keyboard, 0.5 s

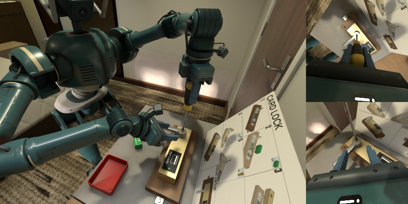R 67 411 377, 75 56 37, 43 1 -90, 52. L 121 273 398, -1 100 0, 19 0 -98, 29. Base. Camera 524, 1 59 80, 100 -1 0

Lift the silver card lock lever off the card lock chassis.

L> a1 r2 w3 q62 x29
